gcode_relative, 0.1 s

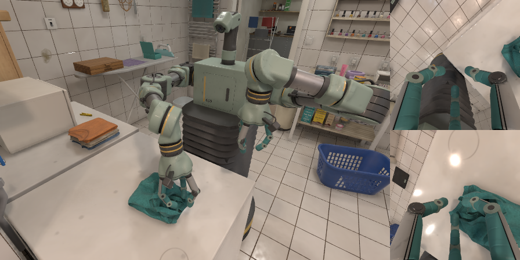R 595 162 909, 8 27 -96, 0 -96 -27, 32, tips 0 -24 147, 21 12 146, -21 12 147. L 373 257 1010, 0 0 -100, 98 -17 0, 44, tips 0 30 147, 26 -15 147, -26 -15 146. Base. Camera 905 396 1368, -73 -46 -51, -55 83 2

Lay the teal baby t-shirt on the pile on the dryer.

T1 G91 G1 X0.1 Y-0.6 Z8.8 A0.5 B0.1 C0.2 S35.1
T2 G91 G1 X0.0 Y0.0 Z0.0 A0.0 B0.0 C0.0 S44.2
